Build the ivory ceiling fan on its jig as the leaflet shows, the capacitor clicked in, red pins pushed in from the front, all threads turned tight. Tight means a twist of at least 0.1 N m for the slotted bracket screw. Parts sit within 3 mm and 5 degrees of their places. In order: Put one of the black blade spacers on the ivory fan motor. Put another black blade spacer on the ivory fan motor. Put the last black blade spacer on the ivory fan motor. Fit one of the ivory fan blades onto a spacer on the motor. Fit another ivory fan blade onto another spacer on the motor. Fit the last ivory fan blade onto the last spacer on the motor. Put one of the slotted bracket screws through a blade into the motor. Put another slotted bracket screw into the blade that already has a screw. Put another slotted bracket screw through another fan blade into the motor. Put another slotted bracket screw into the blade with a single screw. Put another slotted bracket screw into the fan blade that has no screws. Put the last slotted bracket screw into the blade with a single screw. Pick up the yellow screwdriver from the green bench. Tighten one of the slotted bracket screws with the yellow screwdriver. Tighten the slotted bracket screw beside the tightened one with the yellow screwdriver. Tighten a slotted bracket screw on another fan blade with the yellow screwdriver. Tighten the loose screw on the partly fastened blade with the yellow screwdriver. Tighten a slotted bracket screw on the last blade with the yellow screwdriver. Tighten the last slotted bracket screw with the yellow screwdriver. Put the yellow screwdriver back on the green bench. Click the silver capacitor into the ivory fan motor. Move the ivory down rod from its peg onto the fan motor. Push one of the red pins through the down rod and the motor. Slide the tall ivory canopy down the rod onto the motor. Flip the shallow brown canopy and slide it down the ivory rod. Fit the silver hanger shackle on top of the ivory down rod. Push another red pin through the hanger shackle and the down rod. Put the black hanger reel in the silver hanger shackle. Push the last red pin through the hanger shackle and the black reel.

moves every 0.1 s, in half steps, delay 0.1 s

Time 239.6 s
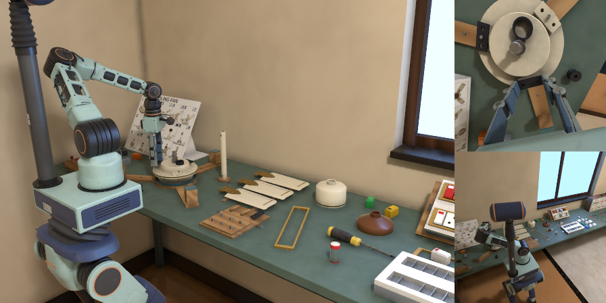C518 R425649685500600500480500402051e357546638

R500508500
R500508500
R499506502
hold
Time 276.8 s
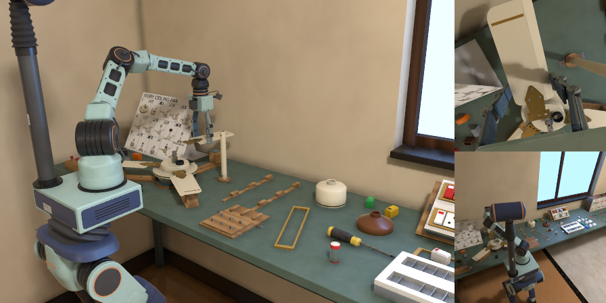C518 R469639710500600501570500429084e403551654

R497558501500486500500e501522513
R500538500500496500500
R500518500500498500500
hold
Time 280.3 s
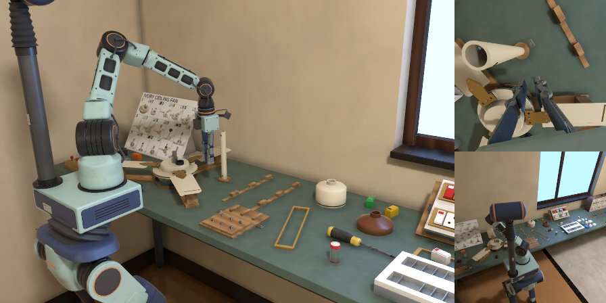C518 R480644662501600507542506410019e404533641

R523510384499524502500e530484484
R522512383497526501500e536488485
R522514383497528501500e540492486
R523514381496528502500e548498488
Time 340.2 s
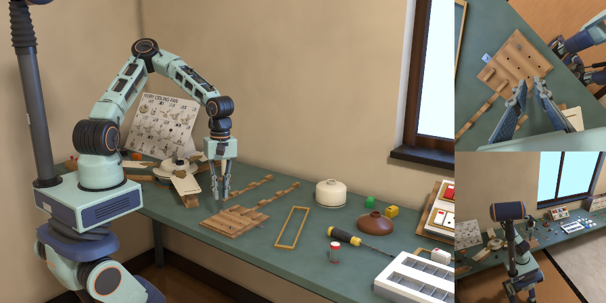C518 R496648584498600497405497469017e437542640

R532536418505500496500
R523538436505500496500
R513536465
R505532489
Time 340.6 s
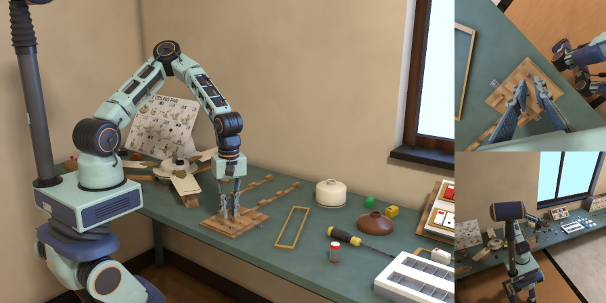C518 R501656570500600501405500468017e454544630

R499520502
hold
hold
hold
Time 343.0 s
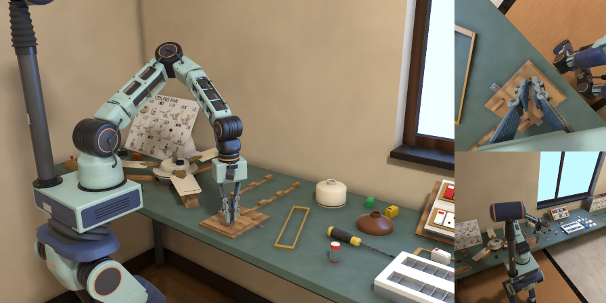C518 R501656570501600500405501468009e453544631

hold
R497490522499498502500
R493478548
R483470577499498502500e434490543
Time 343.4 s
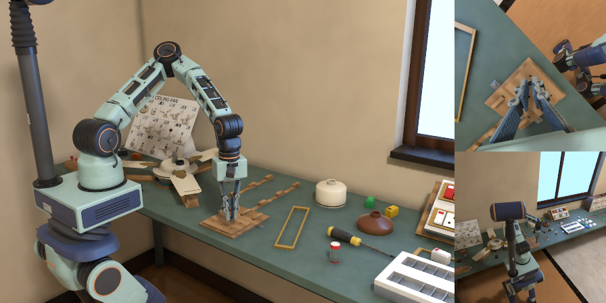C518 R501654575500600499405500467009e449543633

R475468593498498503500e417492551
R469466606e403490549
R466468611e402490541
R460470612501498503500e401494535
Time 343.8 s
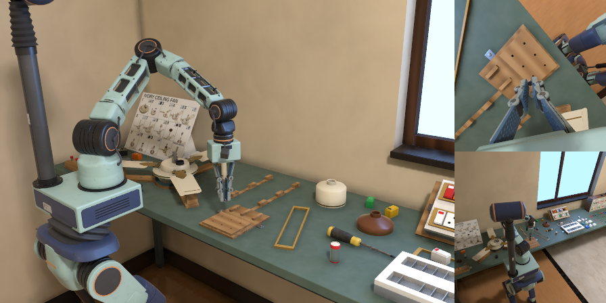C518 R494647597499600498406499467009e428541644

R457474613e400498528
R454478611e403502520
R450480610e406504515
R446484608
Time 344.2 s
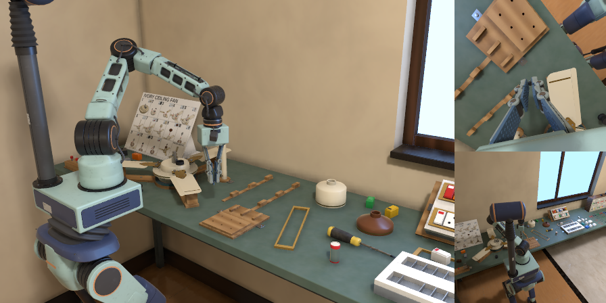C518 R483641622498600498406498466009e406542649

R443488606
R438492603e415512502
R434496601502502501500e419518500
R430502600503502499500e421516494
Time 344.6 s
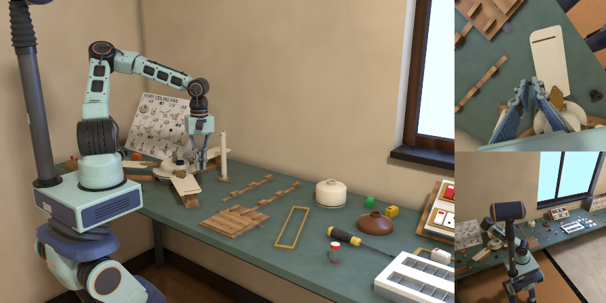C518 R469639646498600498406498466009e386544649

R430506593504502498500e426516490
R431508579504502498500e434516488
R443512561504502498500
R468522534
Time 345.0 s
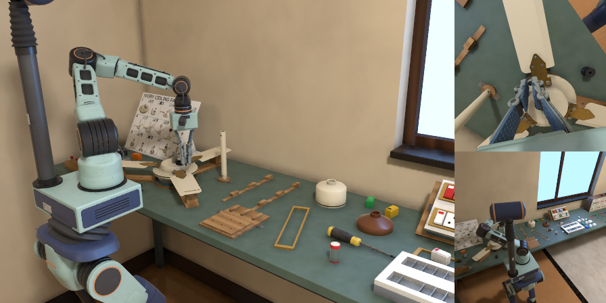C518 R454641663501600500405501468009e371548647

R488528511
R499520502
hold
R501500498
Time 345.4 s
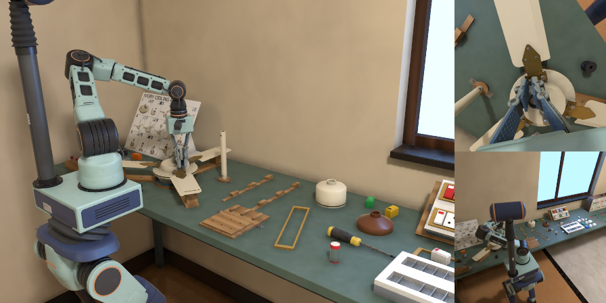C518 R453645665500600501405500468009e370549647

hold
hold
R500504500
R502510501500502500500
R503512499
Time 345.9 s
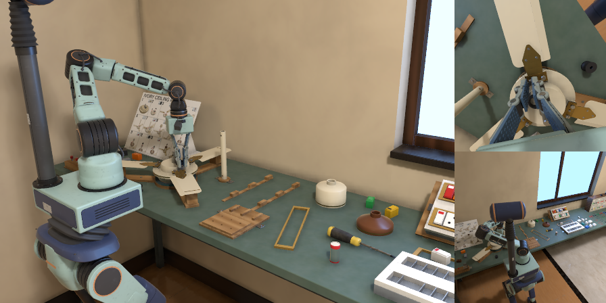C518 R453646665500600501405500468009e370549648

R501512498
R500510500
R500510500
R500510500
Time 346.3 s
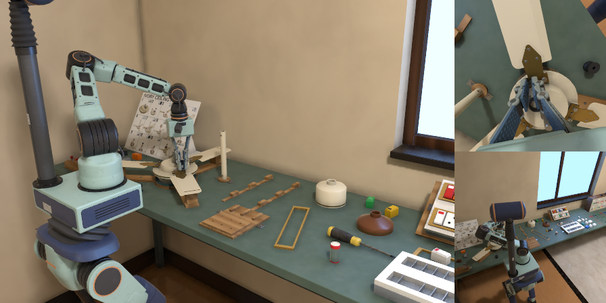C518 R453648665500600501405500469009e371551649

R500500500
hold
hold
hold
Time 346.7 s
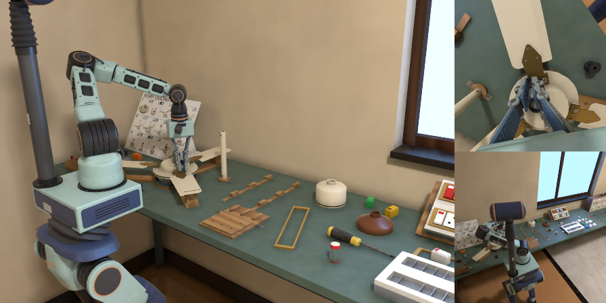C518 R453649665500600501405500469009e371551649

hold
hold
R500500500500500500508
hold
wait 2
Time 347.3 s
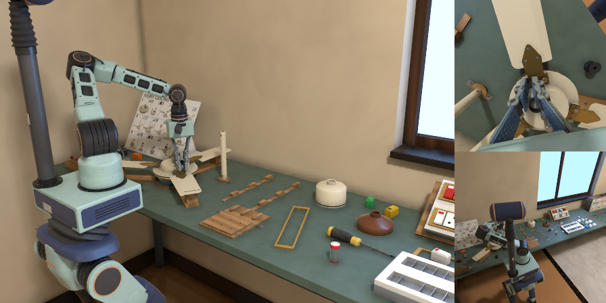C518 R453649665500600501405501469017e371551648

hold
R503488499500498500500
R504468498497496501535
R514466490491482503500
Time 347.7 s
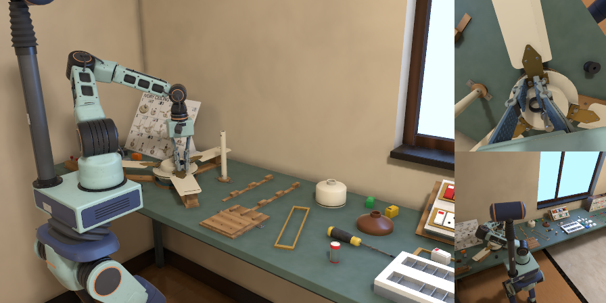C518 R454647664500600500405500468019e371549648

R531482475484460506500
R551494462480446509500e559500519
R563496451479440510500e570504521
R572498444482440512500e575500518
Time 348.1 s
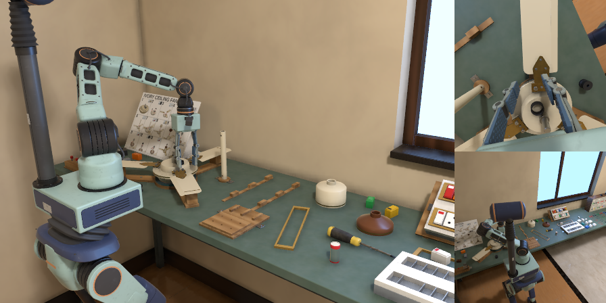C518 R462643658498599487420490440052e383548651

R574498441484440513500e576496511
R576498438487438513500e575494506
R578500436488438514500e573494502
R580502435488438514500e573496498
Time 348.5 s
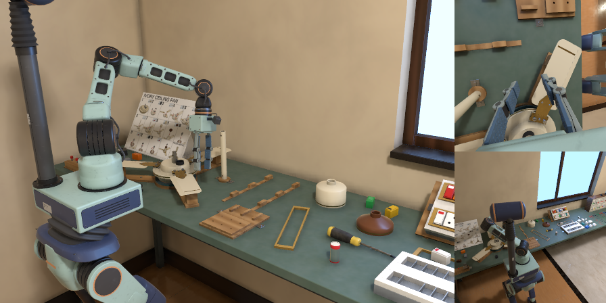C518 R478642645496597474457475413052e400547653

R580502435488438514500e571496494
R581500434490438515500e571496489
R583502432490438515500e571496487
R584504430490438515500e569498485
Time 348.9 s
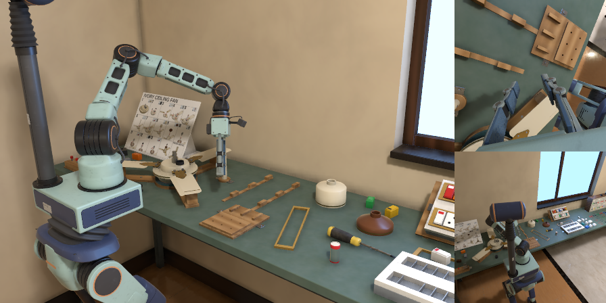C518 R494643632499594466498466406052e413546651

R583504432490438515500e567498482
R583504432490438515500e565498478
R584504430489438517500e564500475
R582504429487440516500e562502474
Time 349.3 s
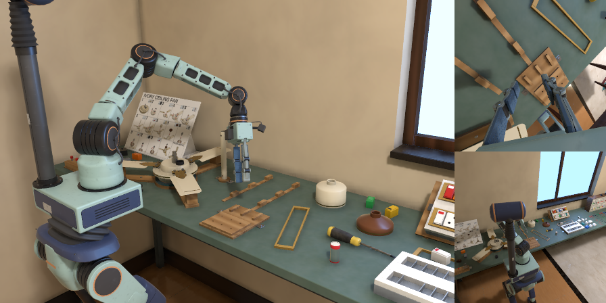C518 R515644615506591459550462422052e432546646

R582506429487438516500e560500470
R584506430487438516500e558500466
R585506429486438515500e556502465
R581508431484440513500e552504465
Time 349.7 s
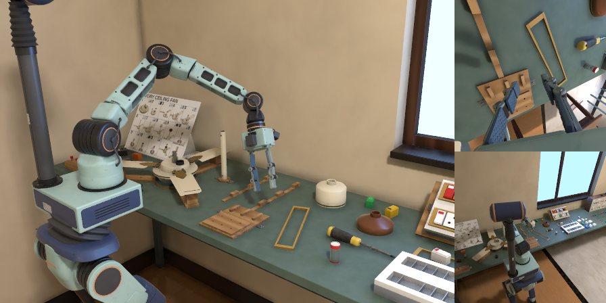C518 R534645599514588455584465458052e446547638

R581508431484440513500e551504462
R582508429482438512500e550504461
R582508429481438511500e548506460
R578510432478440512500
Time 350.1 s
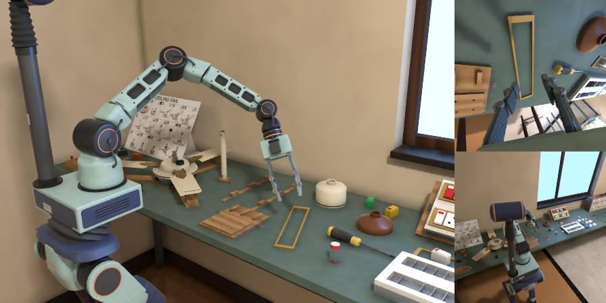C518 R552647583526584452596472505052e458548629

R578510432476442511500
R574512434476442508500
R572512437472442506500
R561514447472446506500
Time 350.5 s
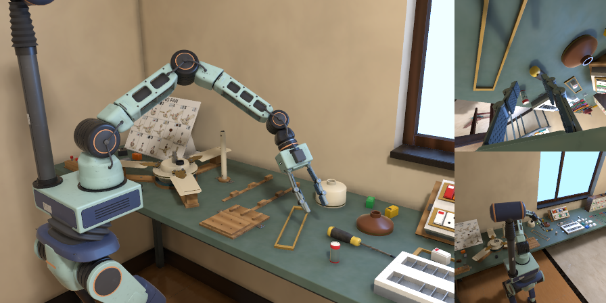C518 R569649568541578452586486550052e468551619

R547514461473452504500
R532518473479464503500
R519526486490482501500
R510522492
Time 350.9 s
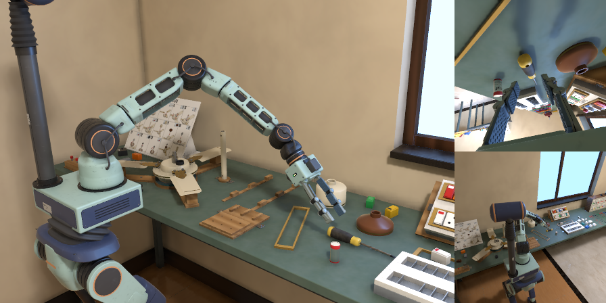C518 R579653560553571453566500575052e473555616

hold
R499502502500500500500
hold
hold
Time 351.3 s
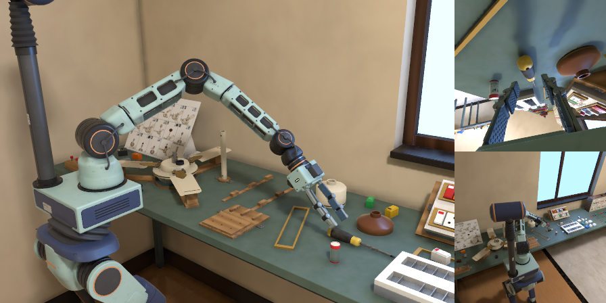C518 R579655559553571454566500575052e473556616

R501506498
R504516498500502500500
R505524496
R506528494500502500500
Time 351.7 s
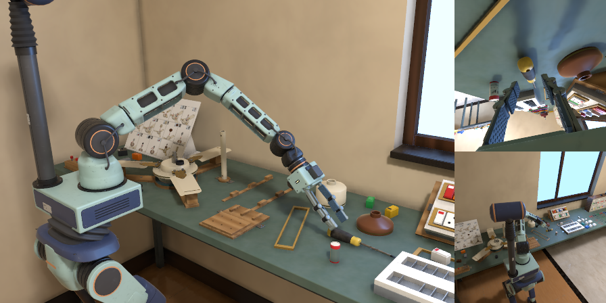C518 R580657559553571453566500575052e475559616

R507526493
R507526493
R506522494
R506522494
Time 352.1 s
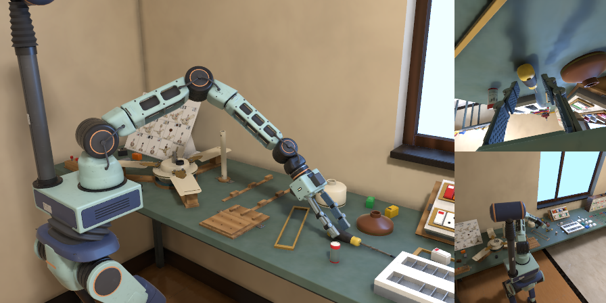C518 R581663557553571453567500574052e477564615

R505514496
hold
hold
R500500500500500500477
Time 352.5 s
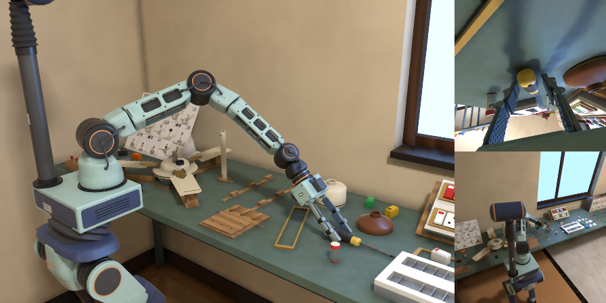C518 R582666557553571453567500574052e478565614

hold
hold
hold
hold
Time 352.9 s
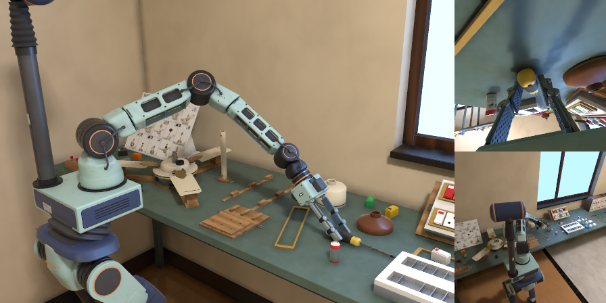C518 R582666557553571453567500574033e478565614

hold
R500498500
R500484500
R500468500
R500458500
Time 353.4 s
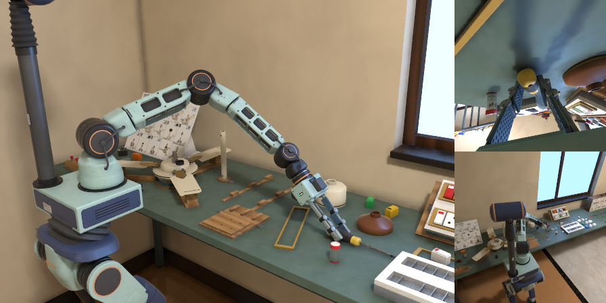C518 R582664557553571453567500574033e477563614

R500458500
R500466500
R500476500
R500488500498500499500
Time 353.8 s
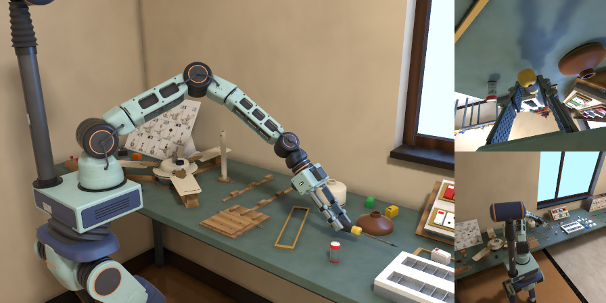C518 R582656557553571453567500574033e476558613

R500496500
hold
hold
R496496502513498502500
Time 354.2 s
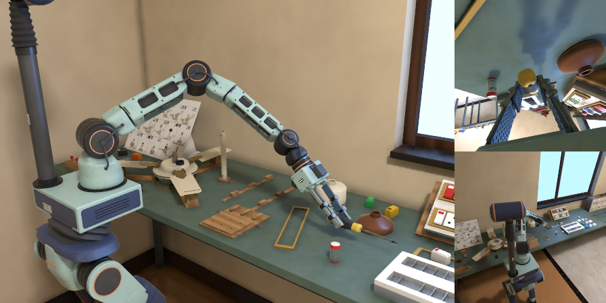C518 R582654557553570453567500574033e475557613

R488488507529494502500
R470476509545492501500
R455468518553492499500e467390345
R447464523550494499500e455408346
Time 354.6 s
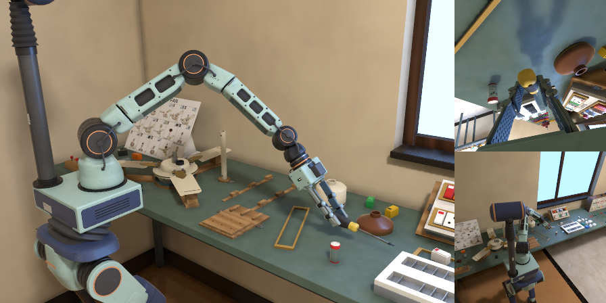C518 R578652558554580473564482575033e472538589

R444466523545496501500e448432356
R441470521540496500500e445450361
R438468519541496503500e441464364
R434466517542496506500
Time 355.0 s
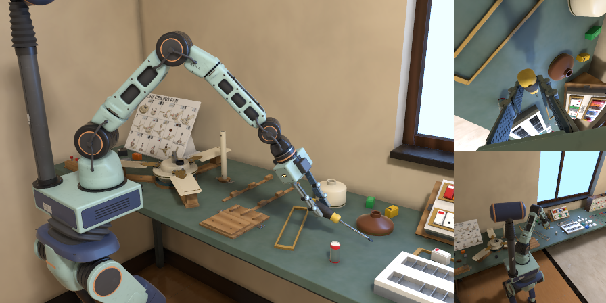C518 R565645562554584501562459567033e460526560

R430464516542496508500
R420460512545496512500
R410456510550496518500
R404452509553496525500
